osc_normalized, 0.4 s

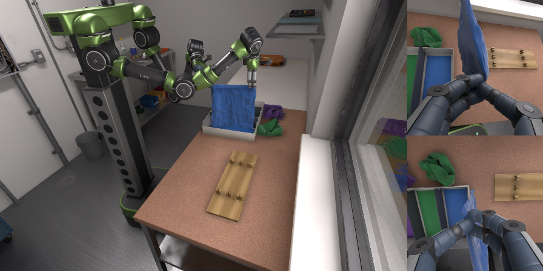R 727 -28 364, 4 1 -100, -10 -100 -2, 0, tips 0 -10 142, 12 -1 144, -12 -2 144. L 511 5 352, 57 -29 -76, -28 -95 15, 0, tips 0 10 142, 12 2 145, -12 7 141. Base. Camera 747 -1046 768, -22 79 -57, 97 23 -6

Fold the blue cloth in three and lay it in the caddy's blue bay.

[0.000, 0.000, 0.000, 0.000, 0.000, 0.000, 1.00, 0.000, 0.000, 0.000, 0.000, 0.000, 0.000, 0.000, 0.000, 0.000, 0.000, 0.000, 0.000, 0.000, 0.000, 0.000, 1.00, 0.000, 0.000, 0.000, 0.000, 0.000, 0.000, 0.000, 0.000, 0.000, 0.000, 0.000, 0.000]
